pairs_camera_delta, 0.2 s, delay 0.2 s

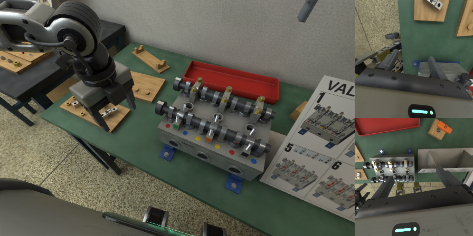R 279 -171 267, 0 60 80, 97 20 -15, 110. L -149 -8 407, 1 60 80, 61 -64 48, 78. Base. Head 14 53. Camera 471, 0 -60 -80

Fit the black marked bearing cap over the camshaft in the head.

R: position x=+0 y=+0 z=+0 | L: position x=-62 y=-34 z=+66 rotation rx=+0.6 ry=+5.2 rz=+7.6 | base forward=+0 left=+0 turn_left=+0.0
